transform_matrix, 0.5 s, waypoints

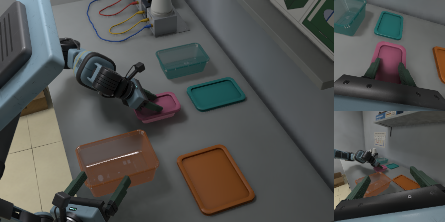R 423 -140 1065, 40 91 -7, 87 -36 33, 110. L 533 327 859, 69 25 -68, 34 -94 0, 50. Camera 558 -712 1842, 1 71 -70, 100 -1 0
right matrix: -0.273 0.874 0.401 0.423 0.190 -0.360 0.913 -0.140 0.943 0.326 -0.068 1.065; gripper: 0.110
left matrix: 0.641 0.336 0.690 0.533 0.228 -0.942 0.246 0.327 0.733 0.000 -0.681 0.859; gripper: 0.050

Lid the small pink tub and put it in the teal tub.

right matrix: -0.271 0.875 0.401 0.425 0.191 -0.360 0.913 -0.138 0.943 0.324 -0.070 1.065
left matrix: 0.653 0.336 0.679 0.537 0.228 -0.942 0.247 0.344 0.723 -0.007 -0.691 0.885; gripper: 0.056
